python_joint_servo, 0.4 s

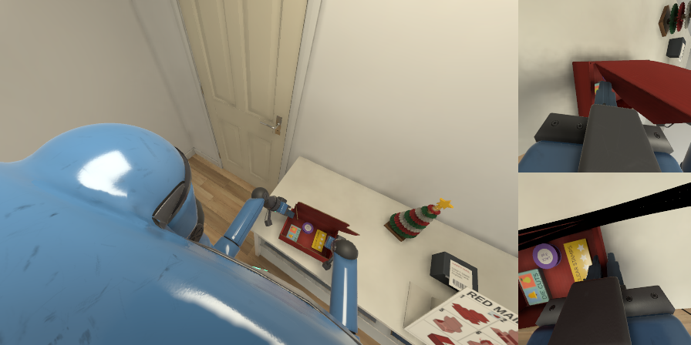R joints -19 -6 96 -6 -69 14, 467 -107 56, 38 3 -92, 10 -100 1, 14. L joints 8 -9 100 41 -75 -10, 456 123 103, 36 -59 -72, -8 -79 61, 0. Torso joints 845. Base. Camera 87 45 912, 48 36 -80, 60 -80 0
right.servo_j([-0.326, -0.097, 1.680, -0.103, -1.205, 0.246])
right.gripper.move(0.014)
left.servo_j([0.131, -0.152, 1.742, 0.718, -1.306, -0.181])
left.gripper.move(0.000)
torso.move(0.845)
base.move(0.000, 0.000, 0.000)

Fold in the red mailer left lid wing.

right.servo_j([-0.328, -0.091, 1.657, -0.107, -1.196, 0.264])
right.gripper.move(0.000)
left.servo_j([-0.003, -0.207, 1.791, 0.598, -1.058, -0.178])
